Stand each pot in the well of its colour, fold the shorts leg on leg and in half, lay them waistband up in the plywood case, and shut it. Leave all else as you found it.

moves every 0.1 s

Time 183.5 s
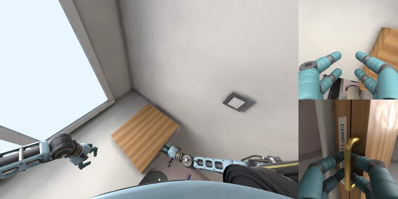C551 R530700297445567550450426545000t519491630i519500627m481499627r481490630e604603252 L421653274500600500545500589024t519521631i519480631m481480631r481520631e375557228 E492550

Rt500521488i500477483m500477482r500531479
Rt500520488
Rt500519488i500478482m500478482r500530479
Ri500479482m500479482r500529479
Rt500518488i500480483m500480482
Rt500514491i500486488m500485487r500523484
R502499498t500501498i500502498m500502498r500507495
R502498497t500489502i500519504m500518504r500490501
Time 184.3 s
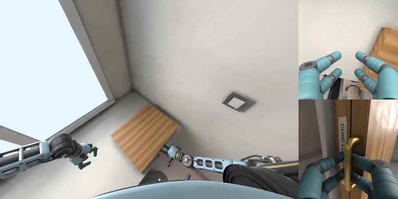C551 R530700297445568550450426545000t519490628i519503625m481503625r481491629e604603252 L421653274500600500545500589024t519521631i519480631m481480631r481520631e375557228 E492550

R502497497t500486504i500522506m500522505r500485503
Rt500489503i500517505m500517504r500487503
R501497499t500497501m500511504r500494502
Ri500508504
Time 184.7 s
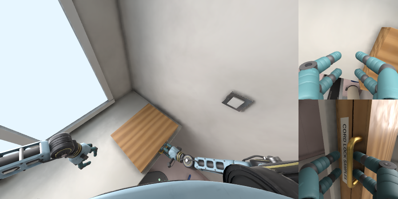C550 R531700297446568550450426545021t519478632i519516629m481515629r481479632e604602252 L421652274500600500545500589024t519521631i519480631m481480631r481520631e374557229 E492550

R499497501t500502500m500507504r500501500
R499497501t500502500r500502500
R499496500i500506503
R500496500t500501500m500507504r500502500
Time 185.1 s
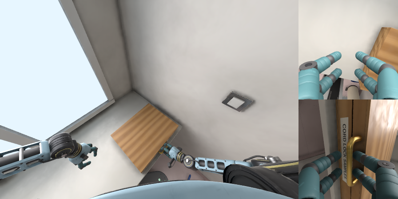C550 R531699296446568550450426545020t519480631i519516631m481516631r481480632e605602252 L421653274500600500545500589024t519521631i519480631m481480631r481520631e375557228 E492550

R501496499t500501500m500507503
R502495498
R502494497t500501500m500507502
R504492495r500501499
